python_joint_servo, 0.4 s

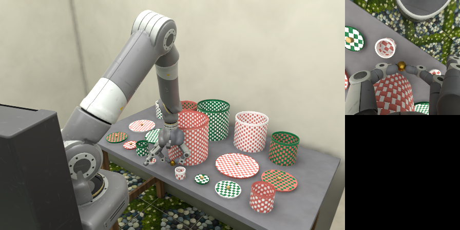R joints 31 40 28 114 -43 39 -93, 545 -67 45, 0 0 -100, -21 98 0, 16, tips 0 -23 158, 30 114 166, 0 17 161, -30 114 166. Torso joints 773. Base. Camera -372 -455 718, 84 35 -41, 37 -93 -3
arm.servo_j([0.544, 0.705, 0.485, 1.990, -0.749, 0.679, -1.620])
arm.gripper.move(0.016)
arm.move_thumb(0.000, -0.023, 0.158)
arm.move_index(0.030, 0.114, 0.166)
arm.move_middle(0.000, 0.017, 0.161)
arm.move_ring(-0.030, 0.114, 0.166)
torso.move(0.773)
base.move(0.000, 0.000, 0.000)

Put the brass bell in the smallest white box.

arm.servo_j([0.640, 0.576, 0.571, 2.008, -0.682, 0.807, -1.759])
arm.gripper.move(0.001)
arm.move_thumb(0.000, -0.021, 0.157)
arm.move_index(0.030, 0.110, 0.168)
arm.move_middle(0.000, 0.013, 0.159)
arm.move_ring(-0.030, 0.110, 0.168)
